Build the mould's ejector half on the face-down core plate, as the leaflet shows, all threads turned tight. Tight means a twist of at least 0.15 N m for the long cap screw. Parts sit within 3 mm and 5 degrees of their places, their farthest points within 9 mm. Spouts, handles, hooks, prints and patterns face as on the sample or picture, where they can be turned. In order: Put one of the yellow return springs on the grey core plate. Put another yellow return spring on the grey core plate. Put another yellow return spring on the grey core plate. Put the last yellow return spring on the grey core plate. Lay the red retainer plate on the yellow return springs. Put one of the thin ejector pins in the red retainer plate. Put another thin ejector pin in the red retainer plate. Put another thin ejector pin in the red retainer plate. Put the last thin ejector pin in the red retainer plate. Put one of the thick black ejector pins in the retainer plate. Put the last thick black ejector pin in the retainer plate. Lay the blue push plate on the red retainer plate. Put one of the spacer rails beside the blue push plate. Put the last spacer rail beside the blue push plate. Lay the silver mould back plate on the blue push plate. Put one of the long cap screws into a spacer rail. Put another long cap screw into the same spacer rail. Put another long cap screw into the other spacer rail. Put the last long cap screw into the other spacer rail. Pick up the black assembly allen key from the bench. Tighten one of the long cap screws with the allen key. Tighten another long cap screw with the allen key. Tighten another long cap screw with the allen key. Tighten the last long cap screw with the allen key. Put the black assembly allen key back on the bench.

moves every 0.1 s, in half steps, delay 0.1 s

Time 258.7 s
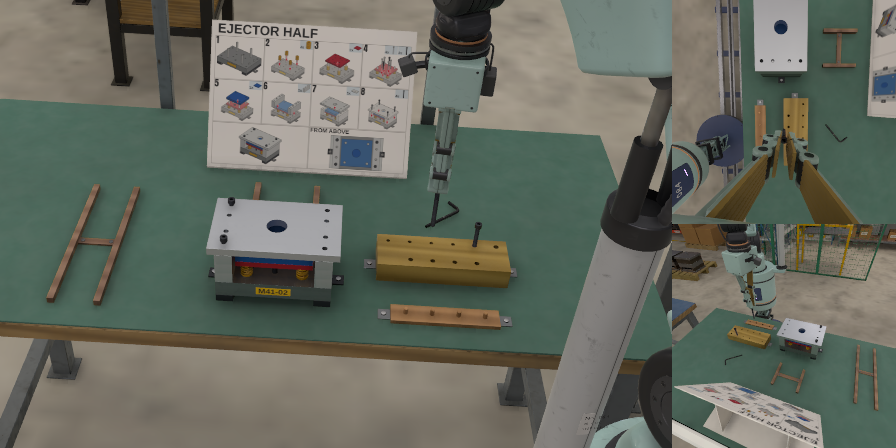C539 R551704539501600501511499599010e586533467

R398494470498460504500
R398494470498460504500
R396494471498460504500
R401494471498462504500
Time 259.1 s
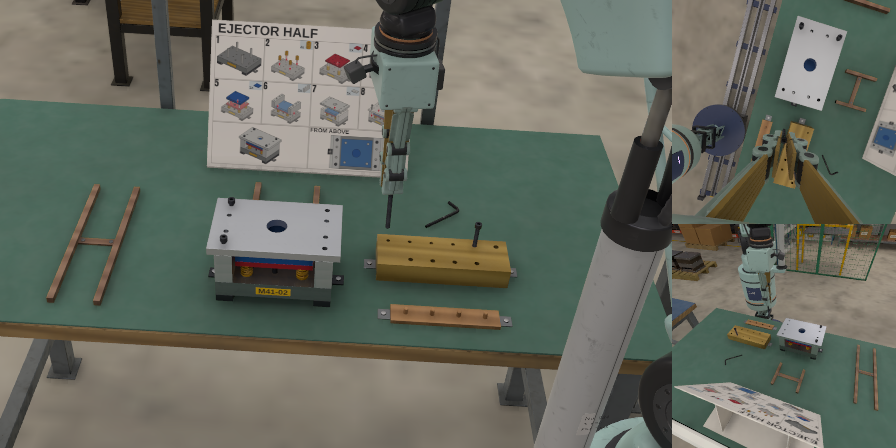C539 R530702533502600501482500598010e576534465

R409496473499464503500
R425498478498470505500
R440496483498476505500
R459498489498484504500
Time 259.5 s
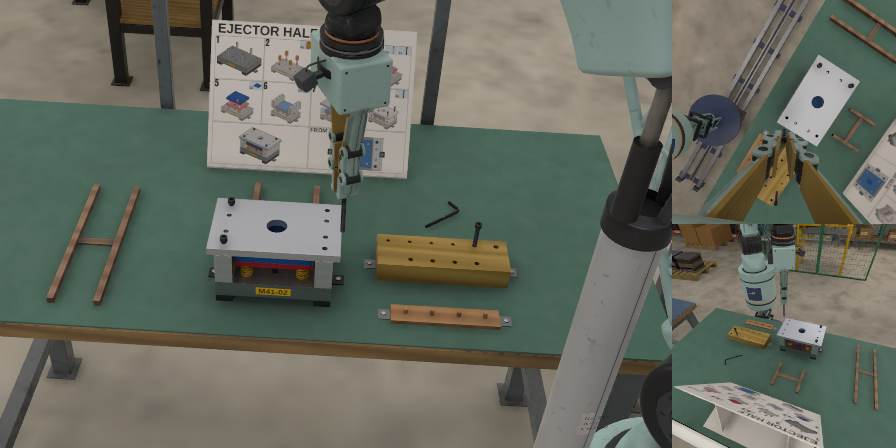C539 R513701528501600500459500591010e568536463

R475500493499490503500
R489502497
R497500499
hold
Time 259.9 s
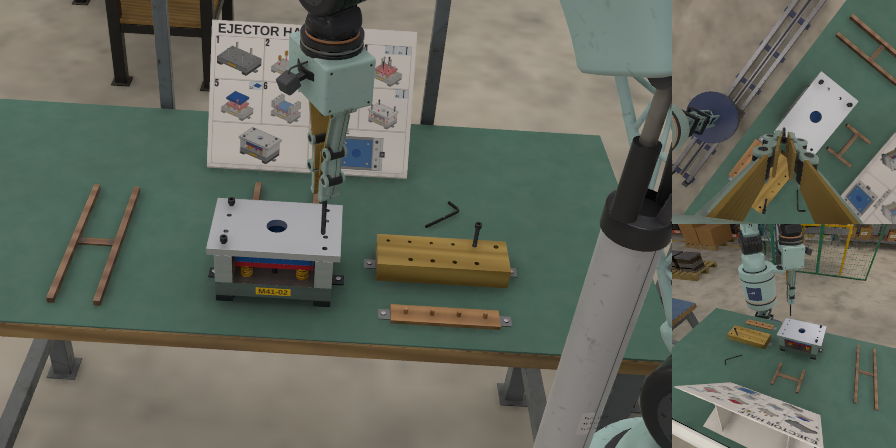C539 R508701527500600500454500589010e567536463

hold
hold
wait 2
R504514502
R506528503
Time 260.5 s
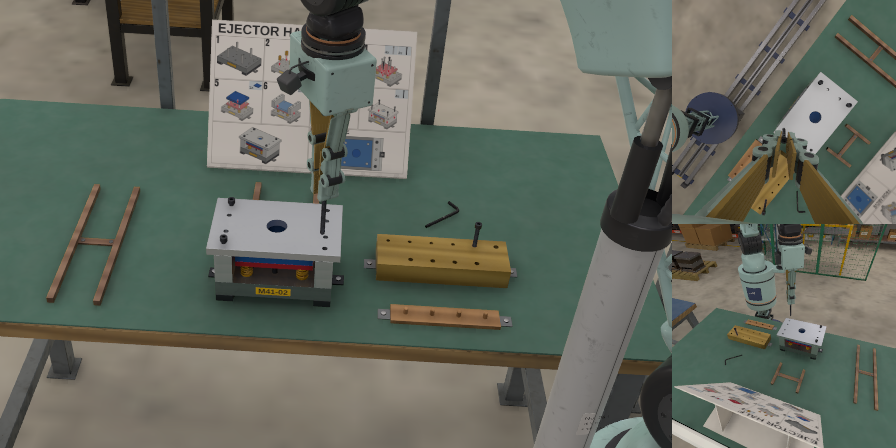C539 R508701527500600500454500589010e567537463

R507538505
R507536505
R506528503
R503520501
